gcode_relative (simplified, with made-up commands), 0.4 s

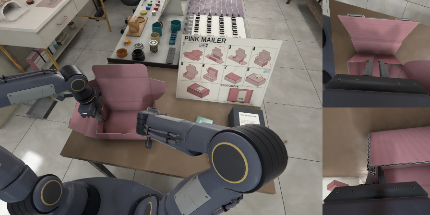R 431 -93 35, 59 7 -80, -13 99 -1, 8. L 384 129 72, 2 -5 -100, 99 11 1, 17. Base. Camera 49 -205 677, 56 12 -82, 16 -99 -3

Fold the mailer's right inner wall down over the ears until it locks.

T1 G91 G1 X-0.5 Y0.0 Z-15.4 A0.2 B0.1 C0.1 S8.1
T2 G91 G1 X-0.5 Y-0.2 Z0.3 A0.0 B0.0 C0.0 S18.0
